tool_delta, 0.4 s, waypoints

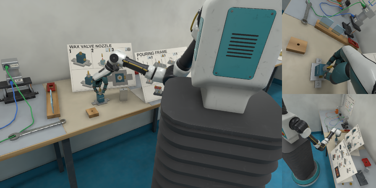R -204 489 928, 0 100 0, -98 0 -17, 8, tips 15 31 124, 15 64 126, 6 44 74, -10 40 66, -21 39 60. Base. Camera 1382, 2 47 88, 100 -5 0

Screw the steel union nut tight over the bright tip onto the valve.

R500500500500500500492t504535484i507465483m500500498r500500498l500500498 B500500500
